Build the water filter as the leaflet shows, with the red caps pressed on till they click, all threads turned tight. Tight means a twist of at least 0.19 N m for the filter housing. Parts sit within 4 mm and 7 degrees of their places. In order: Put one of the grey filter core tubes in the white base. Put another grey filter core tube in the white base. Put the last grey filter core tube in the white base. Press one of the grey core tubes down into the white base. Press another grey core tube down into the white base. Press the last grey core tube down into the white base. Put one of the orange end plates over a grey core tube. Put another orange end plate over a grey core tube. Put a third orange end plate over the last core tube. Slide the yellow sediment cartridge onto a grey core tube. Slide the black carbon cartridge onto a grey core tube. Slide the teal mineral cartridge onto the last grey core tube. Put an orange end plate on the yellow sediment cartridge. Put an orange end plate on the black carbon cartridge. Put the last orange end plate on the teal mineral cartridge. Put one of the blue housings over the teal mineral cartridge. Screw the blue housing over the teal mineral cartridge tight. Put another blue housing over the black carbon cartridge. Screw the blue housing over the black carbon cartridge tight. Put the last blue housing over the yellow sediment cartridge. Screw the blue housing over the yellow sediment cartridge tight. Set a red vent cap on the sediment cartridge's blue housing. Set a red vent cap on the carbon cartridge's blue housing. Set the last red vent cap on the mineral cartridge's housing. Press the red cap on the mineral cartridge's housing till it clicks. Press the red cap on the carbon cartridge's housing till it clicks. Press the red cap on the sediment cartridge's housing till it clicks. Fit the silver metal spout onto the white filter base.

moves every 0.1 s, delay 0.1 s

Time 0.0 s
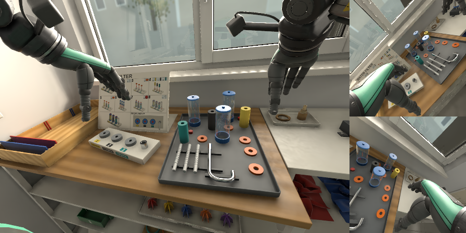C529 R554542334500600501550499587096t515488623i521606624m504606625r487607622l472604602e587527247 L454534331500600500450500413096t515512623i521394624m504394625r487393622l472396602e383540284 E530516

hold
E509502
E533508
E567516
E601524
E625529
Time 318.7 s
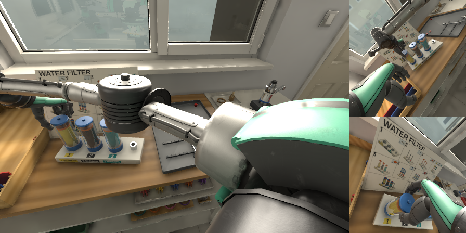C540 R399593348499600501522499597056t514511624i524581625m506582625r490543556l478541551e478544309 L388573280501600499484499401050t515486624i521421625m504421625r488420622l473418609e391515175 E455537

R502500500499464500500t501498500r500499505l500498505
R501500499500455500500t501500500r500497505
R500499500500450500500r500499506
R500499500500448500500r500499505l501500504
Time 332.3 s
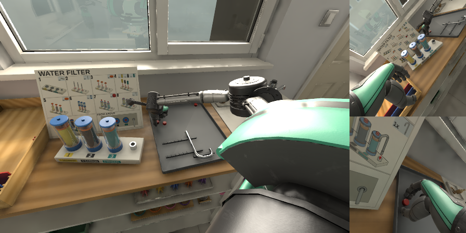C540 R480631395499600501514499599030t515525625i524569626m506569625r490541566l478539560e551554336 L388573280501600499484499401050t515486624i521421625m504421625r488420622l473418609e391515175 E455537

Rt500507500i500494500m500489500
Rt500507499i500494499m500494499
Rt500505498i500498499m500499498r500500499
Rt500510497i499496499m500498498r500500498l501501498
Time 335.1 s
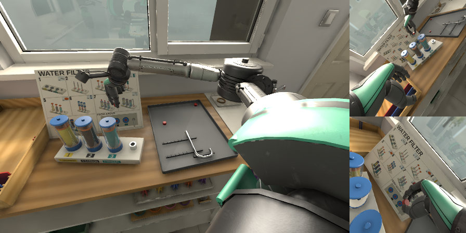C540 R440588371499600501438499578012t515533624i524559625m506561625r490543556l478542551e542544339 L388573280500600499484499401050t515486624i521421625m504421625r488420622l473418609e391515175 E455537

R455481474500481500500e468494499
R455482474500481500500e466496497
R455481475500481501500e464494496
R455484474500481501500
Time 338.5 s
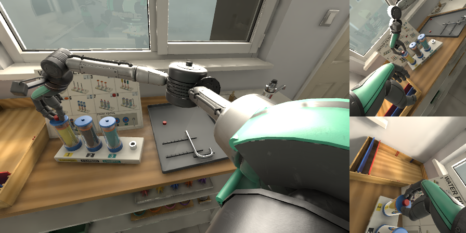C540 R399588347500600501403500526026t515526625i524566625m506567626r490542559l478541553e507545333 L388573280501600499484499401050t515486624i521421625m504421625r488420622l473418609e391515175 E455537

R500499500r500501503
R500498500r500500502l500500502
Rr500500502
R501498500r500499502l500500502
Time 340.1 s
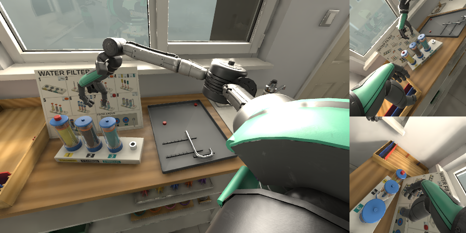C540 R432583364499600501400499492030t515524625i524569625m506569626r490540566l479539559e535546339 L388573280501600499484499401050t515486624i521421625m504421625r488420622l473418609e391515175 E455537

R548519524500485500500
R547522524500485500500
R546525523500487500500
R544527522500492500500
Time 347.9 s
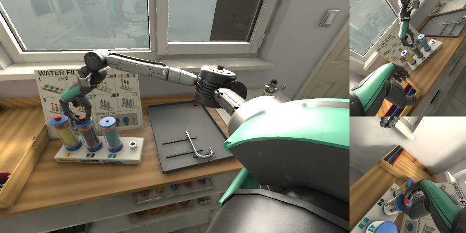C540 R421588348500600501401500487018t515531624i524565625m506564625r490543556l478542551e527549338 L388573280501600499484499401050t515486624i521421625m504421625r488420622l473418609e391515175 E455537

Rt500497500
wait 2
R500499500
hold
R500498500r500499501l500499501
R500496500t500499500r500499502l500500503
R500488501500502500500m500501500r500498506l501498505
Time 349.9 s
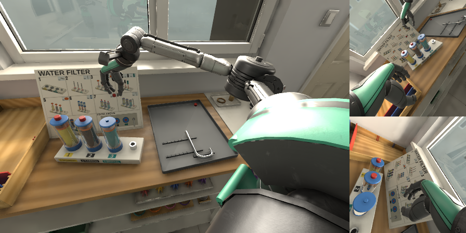C540 R446576375498600504412497547026t515527624i524567625m506567625r490540566l479539560e549542338 L388573280501600499484499401050t515486624i521421625m504421625r488420622l473418609e391515175 E455537

R532506531501520500500
R532508530501520500500e516497496
R533508530501520500500
R534508529501520501500
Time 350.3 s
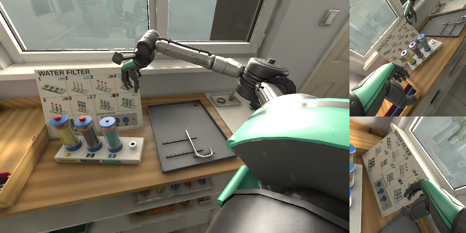C540 R459579387499600505428496569026t515527624i524567625m506567625r490540566l479539560e556542337 L388573280501600499484499401050t515486624i521421625m504421625r488420622l473418609e391515175 E455537

R534510528501520501500
R535511527501519500500
R535511527501519500500
R535512526501520500500
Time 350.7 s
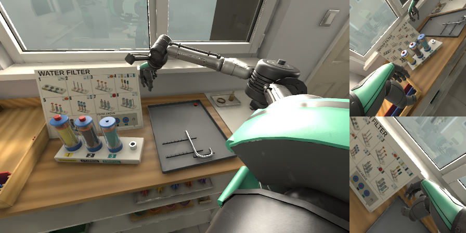C540 R473583399499600506450494587026t515527624i524567625m506567625r490540566l479539560e562542335 L388573280501600499484499401050t515486624i521421625m504421625r488420622l473418609e391515175 E455537

R535513525501520500500
R535513524501520500500
R536514523501520500500
R537515522502520501500
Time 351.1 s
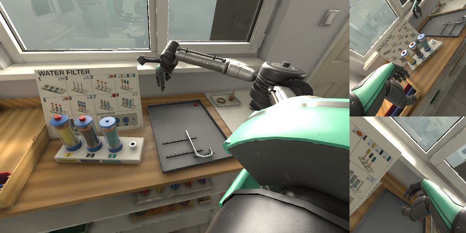C540 R488588410501600507477493597026t515527624i524567625m506567625r490540566l479539560e565543334 L388573280501600499484499401050t515486624i521421625m504421625r488420622l473418609e391515175 E455537

R537516521502519501500
R537516520501519500500e502500499
R536517520501520500500e499500500
R536517520501520500500
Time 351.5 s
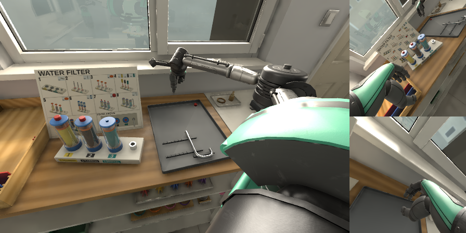C540 R503595419501600508504491600026t515527624i524567625m506567625r490540566l479539560e566544333 L388573280501600499484499401050t515486624i521421625m504421625r488420622l473418609e391515175 E455537

R536519519501520500500
R535520518501520500500
R535521518501519500500
R535523518501518500500
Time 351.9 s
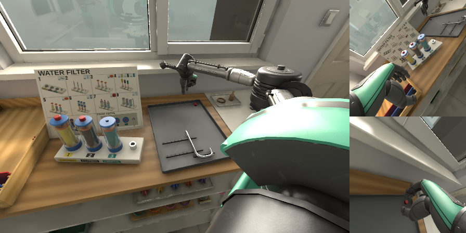C540 R518602427503600509532491594026t515527624i524567625m506567625r490540566l479539560e564545334 L388573280501600499484499401050t515486624i521421625m504421625r488420622l473418609e391515175 E455537

R534525518502516500500
R532532517501510500500
R528536515501504500500
R519533510
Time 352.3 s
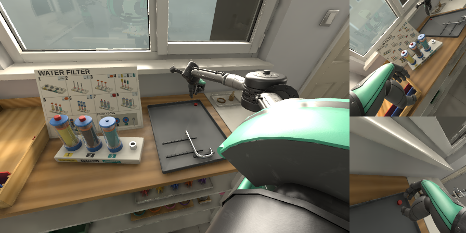C540 R532613434505600509552490585026t515527624i524567625m506567625r490540566l479539560e558550335 L388573280501600499484499401050t515486624i521421625m504421625r488420622l473418609e391515175 E455537

R509526505
R503515502500500500500
hold
hold
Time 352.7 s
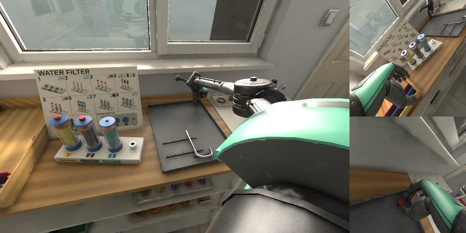C540 R537625437505599509553490584026t515527624i524567625m506567625r490540566l479539560e554555335 L388573280501600499484499401050t515486624i521421625m504421625r488420622l473418609e391515175 E455537

hold
R499507500
R499515501501500499500
R499517502
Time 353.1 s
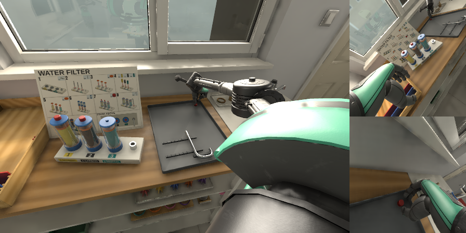C540 R537626437505599509553490584026t515527624i524567625m506567625r490540566l479539560e553555336 L388573280501600499484499401050t515486624i521421625m504421625r488420622l473418609e391515175 E455537

R500512502
hold
R500501500
hold
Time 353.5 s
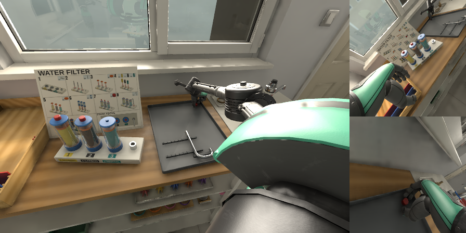C540 R537631438505599510553489584026t515527624i524567625m506567625r490540566l479539560e549558336 L388573280501600499484499401050t515486624i521421625m504421625r488420622l473418609e391515175 E455537

Rt500504500i499495500m500495500
Rt500509500i499491500m500491500
R500500500t501504500i499499500m500499500r500500499l500500499
Rt501508498i500497499m500497499r500500497l501501498
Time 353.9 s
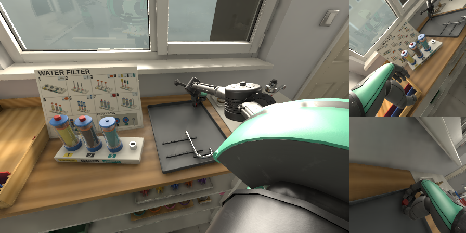C540 R537631438505599510553489584016t515531624i524562626m507562625r490540566l479539560e549558336 L388573280501600499484499401050t515486624i521421625m504421625r488420622l473418609e391515175 E455537

Rt501512496i499495498m499496498l501500497
Rt501510497r500500497l501501497
Ri499493498m500495498r500500497
Rr500500497l501500498
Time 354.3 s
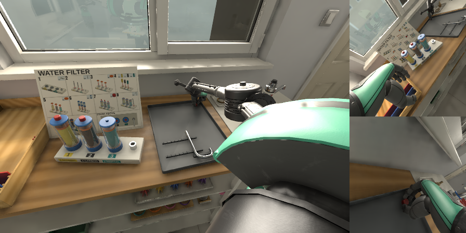C540 R537631438505599510553489584013t515534623i523562625m506562625r490540563l479539557e549558336 L388573280501600499484499401050t515486624i521421625m504421625r488420622l473418609e391515175 E455537

Rt500509497r500500497l500500498
Rt500506498i499496499m500497499r500500497l500500498
Rl500500498
R500496500r500501498l500501498
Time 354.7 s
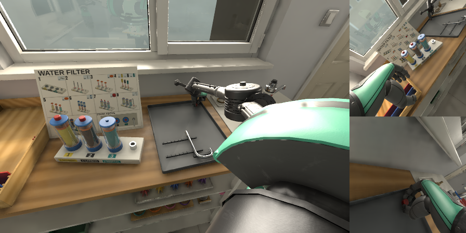C540 R537631438505599510553489584014t515533624i523561625m506562624r490540559l479540554e549558336 L388573280501600499484499401050t515486624i521421625m504421625r488420622l473418609e391515175 E455537

R501489499r500501498l500501498
R496481496500498500500e516486500
R487477491500495500500
R475476485500492501500r499501499l500501499
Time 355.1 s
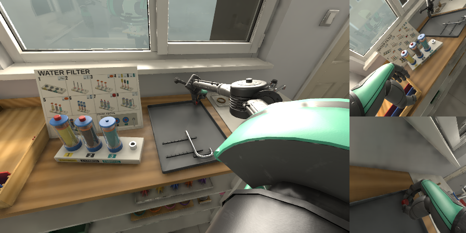C540 R536626437505599510551489585014t515533624i523561625m506562624r490541557l479541552e552556336 L388573280501600499484499401050t515486624i521421625m504421625r488420622l473418609e391515175 E455537

R465477480500490500500
R458478477499488500500t501508498r499501499
R454480475499488500500t501509498i500495499m500496499r500502499
R454480475499488500500t501510497m500495498
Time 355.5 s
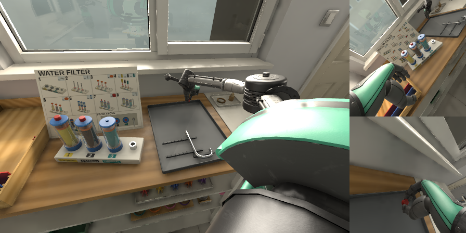C540 R521617429504599511538489592014t515533624i523561625m506562625r490542556l478542551e560550335 L388573280501600499484499401050t515486624i521421625m504421625r488420622l473418609e391515175 E455537

R454481475500488500500i499495498
R455482474500488500500t501510497i499494498m499494498
R455483473499488501500e497494502
R456483471499488501500
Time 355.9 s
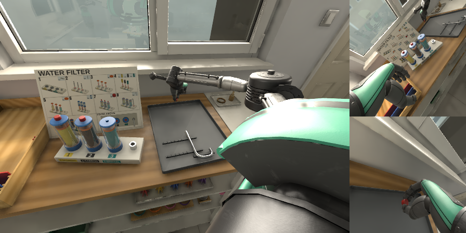C540 R502609418502599512522488597013t515534624i524561625m506561625r490543556l478542551e561549334 L388573280501600499484499401050t515486624i521421625m504421625r488420622l473418609e391515175 E455537

R457482470500488500500
R458483468500488500500
R460482466499488500500
R462482464499488500500
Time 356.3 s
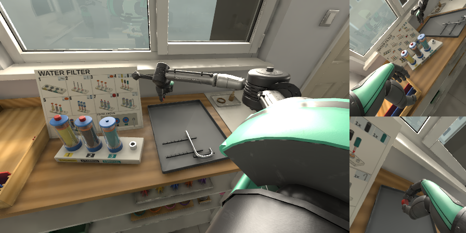C540 R484602406500599512505488599012t515534624i524561625m506561625r490543556l478542551e560547335 L388573280501600499484499401050t515486624i521421625m504421625r488420622l473418609e391515175 E455537

R463482463500487500500e495495502
R465482461500488500500
R466482459500488500500
R468483458499488500500
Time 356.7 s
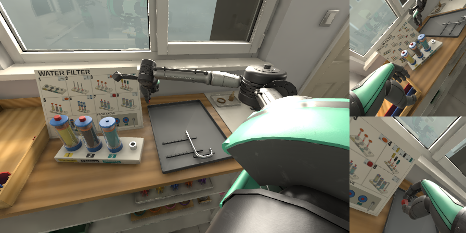C540 R469594390498599512488488599012t515534624i524561625m506561625r490543556l478542551e557546336 L388573280501600499484499401050t515486624i521421625m504421625r488420622l473418609e391515175 E455537

R470482457499488500500
R471483456499488500500t500506499i499496499m501497499
R472483455500488500500e488496503
R472484455500488500500e485496503
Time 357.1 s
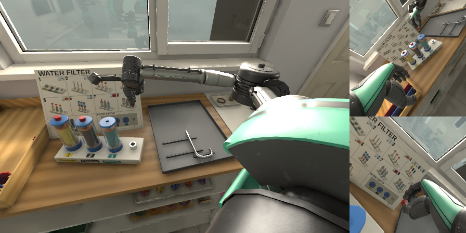C540 R457587372496599511471488595012t515533624i524561625m506561625r490543556l478542551e553546337 L388573280501600499484499401050t515486624i521421625m504421625r488420622l473418609e391515175 E455537

R472485454500488500500t500507498e481497503
R473489456499489500500e479499503
R475493460499490500500e480499503
R482500471500492500500
